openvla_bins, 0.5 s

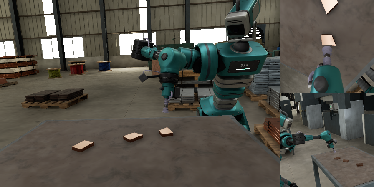R 84 64 699, -11 99 -9, -44 3 90, 40. Camera 1127, -5 -98 -20

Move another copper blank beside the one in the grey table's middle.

131 138 129 128 130 128 255
